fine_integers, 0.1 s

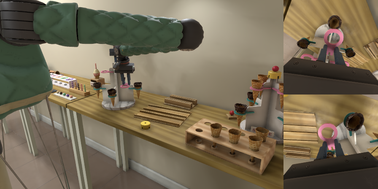R 641 3 185, 12 7 -99, -55 84 0, 24. L 738 201 244, -11 -9 -99, 64 -77 0, 24. Base. Camera -132 -1004 555, 63 71 -33, 74 -67 -4
64060,312,18465,-8567,28791,566,2362,73761,20086,24397,29004,10572,-2018,2361,0,0,0

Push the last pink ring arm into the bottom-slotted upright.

62517,5114,21511,-9451,28540,618,0,73802,20177,24362,28997,10573,-2021,0,-4,-4,-4
